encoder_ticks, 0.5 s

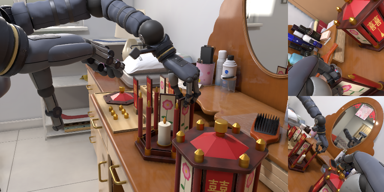R joints 77 109 -70 123 146 -42 -53, 401 -330 322, 34 37 -86, 58 64 50, 96, tips 15 -12 123, 21 106 124, 4 106 125, -13 107 122, -28 104 102. L joints 103 20 -111 84 76 -42 28, 643 7 183, 16 11 -98, -71 70 -4, 1, tips 15 -38 124, 24 -54 125, 6 -55 125, -10 -43 56, -22 -42 51. Torso joints 650. Base. Camera 464 -749 462, 7 94 -32, 100 -7 1
2926,3290,1255,3453,3710,1571,1439,96,15,-12,123,21,106,124,4,106,125,-13,107,122,-28,104,102,3217,2276,786,3006,2908,1568,2361,1,15,-38,124,24,-54,125,6,-55,125,-10,-43,56,-22,-42,51,650,0,0,2048

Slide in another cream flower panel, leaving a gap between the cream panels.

2926,3290,1255,3453,3710,1571,1440,96,15,-12,123,21,106,124,4,106,125,-13,107,122,-28,104,102,3205,2278,783,3015,2888,1576,2371,0,17,-53,118,22,-47,122,6,-48,121,-10,-43,55,-21,-41,52,650,0,0,2048
